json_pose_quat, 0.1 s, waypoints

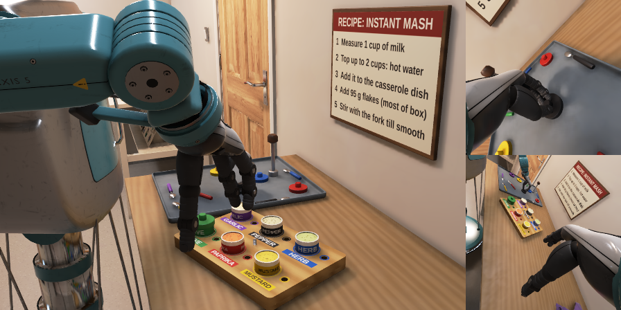R 375 -451 303, 0 0 -100, 50 87 0, 96, tips 15 -12 123, 21 106 124, 4 106 125. L 422 347 31, 0 1 -100, -96 -27 0, 8, tips 15 -34 124, 25 -58 125, 6 -58 125. Base. Camera 394 -923 530, 1 95 -31, 100 -2 -5
{"right": {"position": [0.375, -0.451, 0.303], "rotation": [0.002, 0.259, 0.966, 0.000], "gripper": 0.096, "thumb": [0.015, -0.012, 0.123], "index": [0.021, 0.106, 0.124], "middle": [0.004, 0.106, 0.125]}, "left": {"position": [0.422, 0.347, 0.031], "rotation": [0.003, -0.797, 0.605, 0.001], "gripper": 0.008, "thumb": [0.015, -0.034, 0.124], "index": [0.025, -0.058, 0.125], "middle": [0.006, -0.058, 0.125]}, "base": [0.000, 0.000, 0.000]}

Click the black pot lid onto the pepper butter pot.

{"right": {"position": [0.376, -0.451, 0.303], "rotation": [0.003, 0.262, 0.965, 0.000]}, "left": {"position": [0.431, 0.307, 0.081], "rotation": [0.000, -0.796, 0.605, -0.002], "gripper": 0.000, "thumb": [0.017, -0.049, 0.119], "index": [0.022, -0.049, 0.122], "middle": [0.006, -0.051, 0.122]}}
